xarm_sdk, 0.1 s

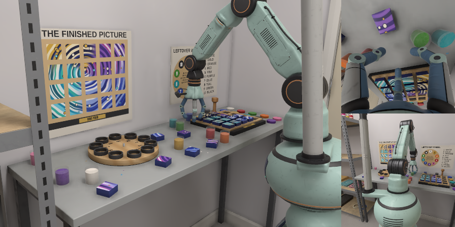R 454 -111 926, -1 0 -100, 54 -84 -1, 62, tips 0 -39 147, 34 19 146, -34 20 147. Base. Camera -167 1119 1297, 50 -83 -25, -85 -52 2
arm.set_servo_cartesian([454.1, -111.4, 926.2, -179.7, 0.4, 33.0])
arm.set_gripper_position(371)
arm.move_thumb(0.0, -39.3, 147.0)
arm.move_index(33.6, 19.1, 146.2)
arm.move_middle(-33.8, 19.7, 147.0)
base.move(0.0, 0.0, 0.0)

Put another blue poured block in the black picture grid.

arm.set_servo_cartesian([453.2, -58.2, 925.8, -179.7, 0.4, 33.3])
arm.set_gripper_position(368)
arm.move_thumb(0.0, -39.3, 147.1)
arm.move_index(33.6, 18.6, 146.1)
arm.move_middle(-33.6, 19.8, 147.0)
